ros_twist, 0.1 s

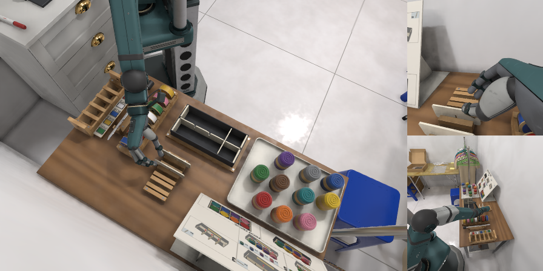R 195 678 888, -36 64 -68, 83 55 9, 20, tips 15 30 124, 21 64 126, 4 65 125. Base. Camera 193 927 1632, -20 -33 -92, -93 37 7

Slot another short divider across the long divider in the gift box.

twist: {linear: {x: 0.000, y: 0.001, z: -0.066}, angular: {x: 0.00, y: 0.00, z: 0.00}}
gripper: {position: 0.020}
thumb: {thumb_x: 0.000, thumb_y: 0.000, thumb_z: 0.000}
index: {index_x: 0.000, index_y: 0.000, index_z: 0.000}
middle: {middle_x: 0.000, middle_y: 0.000, middle_z: 0.000}
cmd_vel: {linear: {x: 0.000, y: 0.000}, angular: {z: 0.00}}
